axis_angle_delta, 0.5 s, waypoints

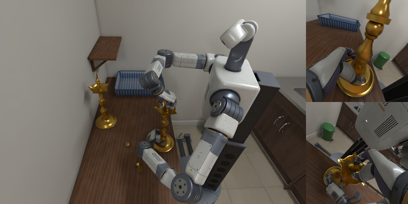R 329 101 1123, 0 0 -100, -91 -41 0, 22, tips 15 28 124, 24 65 125, 6 65 125, -10 41 66, -21 39 59. L 332 103 850, -62 -46 -64, -53 84 -9, 78, tips 15 0 125, 24 -93 125, 6 -93 126, -10 -40 66, -21 -39 59. Base. Camera 261 772 1721, 16 -75 -64, -97 -24 4

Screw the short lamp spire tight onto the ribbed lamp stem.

right position: 0.0 0.0 -0.1; rotation: 0.01 0.00 -1.00 51.3; gripper: 0.3; thumb: 0.1 1.2 -0.3; index: -0.1 -0.7 -0.2; middle: 0.0 -0.6 -0.2; ring: 0.0 0.0 -0.3; little: 0.1 0.0 -0.3
left position: 0.0 0.0 0.0; rotation: -0.66 -0.46 -0.60 0.1; gripper: 7.8; thumb: 0.1 0.0 0.0; index: 0.0 0.0 0.0; middle: 0.0 0.0 0.0; ring: 0.0 0.0 0.0; little: 0.0 0.0 0.0
base: 0.0 0.0 0.0
